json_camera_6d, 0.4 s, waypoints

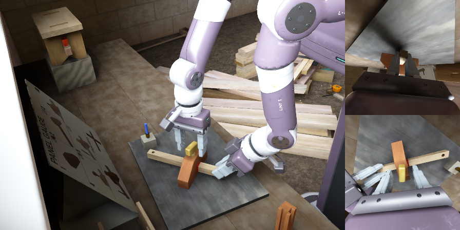R 53 88 863, 8 82 57, -87 -22 44, 54. L 130 150 862, -51 51 69, -43 55 -72, 19. Base. Camera 676, -9 -81 -58
{"right": {"position": [0.053, 0.088, 0.863], "rotation": [-0.487, 0.531, -0.693, -0.869, -0.218, 0.444], "gripper": 0.054}, "left": {"position": [0.130, 0.150, 0.862], "rotation": [0.747, 0.661, 0.067, -0.425, 0.553, -0.716], "gripper": 0.019}, "base": [0.000, 0.000, 0.000]}

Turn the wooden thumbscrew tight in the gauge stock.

{"right": {"position": [0.053, 0.088, 0.863], "rotation": [0.289, 0.528, -0.799, -0.954, 0.232, -0.191], "gripper": 0.054}, "left": {"position": [0.130, 0.149, 0.862], "rotation": [0.744, 0.665, 0.071, -0.426, 0.552, -0.717], "gripper": 0.000}, "base": [0.000, 0.000, 0.000]}
